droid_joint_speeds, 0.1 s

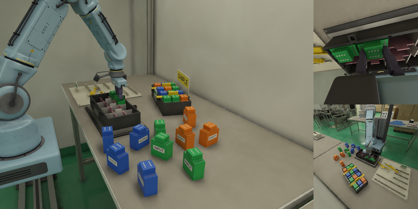R joints -19 31 5 114 -15 41 16, 482 176 89, 0 0 -100, 0 -100 0, 35. Torso joints 531. Base. Camera 170 -791 441, 44 81 -38, 88 -47 1

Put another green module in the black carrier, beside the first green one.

[0.00, 0.02, 0.00, -0.01, 0.00, -0.01, 0.00, 0.62, -0.001, 0.000, 0.000, 0.00]
